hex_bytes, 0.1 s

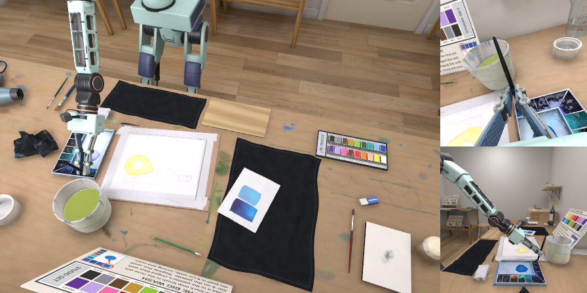R -464 858 478, -12 62 -78, -99 1 16, 8. Base. Camera 936, -1 84 55, 100 2 0

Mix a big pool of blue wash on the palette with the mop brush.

7D98037DA800800800FF9800800800
